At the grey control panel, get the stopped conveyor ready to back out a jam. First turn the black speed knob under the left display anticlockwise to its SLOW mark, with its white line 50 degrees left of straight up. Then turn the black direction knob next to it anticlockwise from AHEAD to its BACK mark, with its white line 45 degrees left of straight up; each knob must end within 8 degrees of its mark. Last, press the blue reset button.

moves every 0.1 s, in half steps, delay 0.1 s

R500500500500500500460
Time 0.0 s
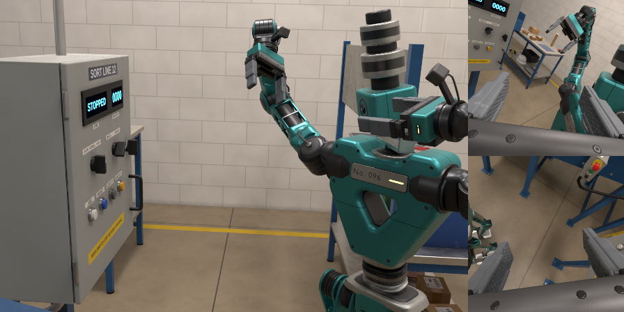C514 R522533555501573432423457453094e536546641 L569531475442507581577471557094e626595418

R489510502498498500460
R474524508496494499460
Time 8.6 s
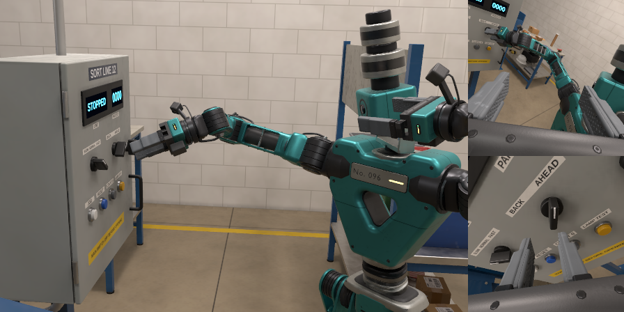C514 R438569541408534480506563577034e501570622 L569531475442507581577471557094e626596418

R461500516492500501500
R475500506498500500466
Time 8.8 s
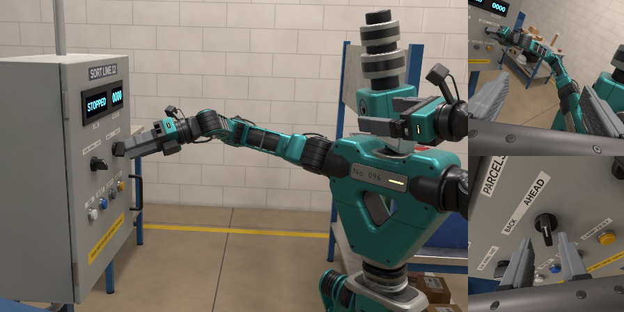C514 R432569545407530477505570571034e503572625 L569531475442507581577471557094e626595418

hold
hold
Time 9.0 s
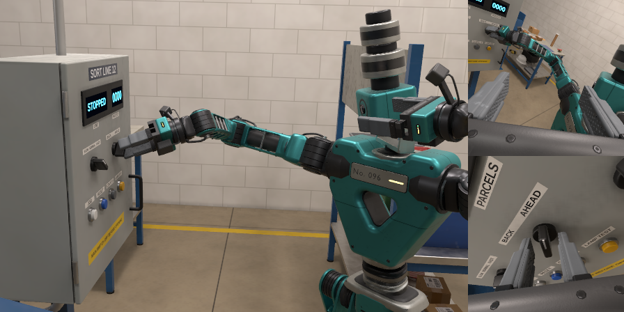C514 R429569545407530477505571570032e503572625 L569531475442507581577471557094e626595418

hold
R500500500
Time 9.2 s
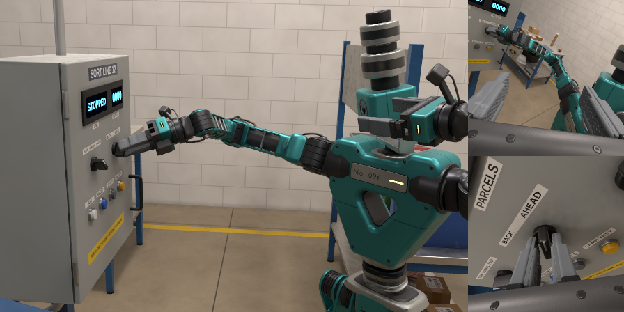C514 R429569545407530477505571570014e503572625 L569531475442507581577471557094e626595418

hold
hold
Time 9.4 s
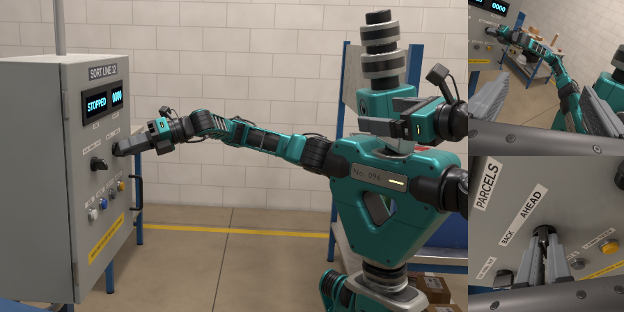C514 R429569545407530477505571570011e503572625 L569531475442507581577471557094e626595418

hold
R500500500518500499500
R500500500539500496500
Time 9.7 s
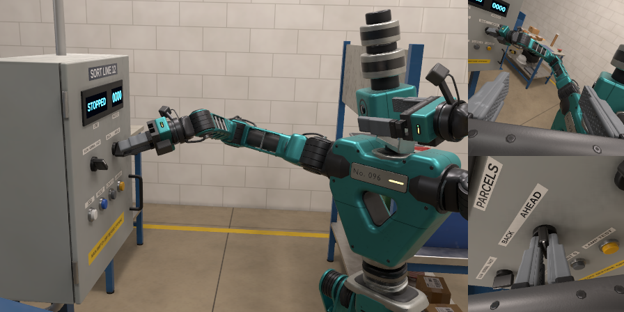C514 R429569545407530478505570572011e503572625 L569531475442507581577471557094e626595418

R500500500553500496500
R500500500564500494500
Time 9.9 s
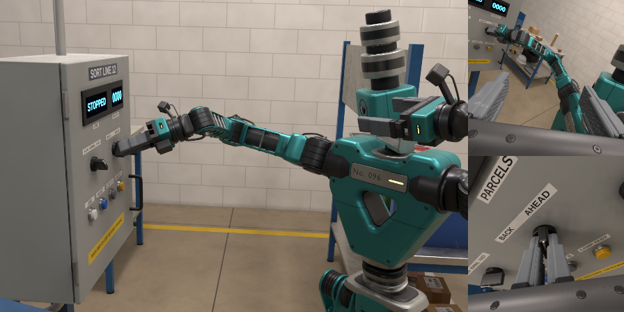C514 R429569546408535483506556583011e502571623 L569531475442507581577471557094e626595418

R500500502568500495500
R500500502568500495500e480466458
